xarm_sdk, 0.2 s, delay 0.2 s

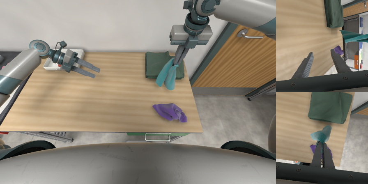R 511 -183 1124, 11 0 -99, -1 -100 0, 4. L 550 253 989, 0 -77 -64, 0 -64 77, 60. Base. Head 0 60. Camera 122 1 1509, 50 0 -87, 0 -100 0
right.set_servo_cartesian([510.9, -182.6, 1123.8, 179.9, -6.2, -0.3])
right.set_gripper_position(29)
left.set_servo_cartesian([549.7, 252.9, 989.4, 130.0, 0.0, -0.3])
left.set_gripper_position(400)
base.move(0.0, 0.0, 0.0)
head.move(0.1, 59.9)

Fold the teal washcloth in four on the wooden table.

right.set_servo_cartesian([519.1, -103.2, 1175.9, 180.2, -10.8, -0.4])
right.set_gripper_position(0)
left.set_servo_cartesian([549.9, 253.5, 988.3, 130.0, 0.1, -0.3])
base.move(0.0, 0.1, 0.0)
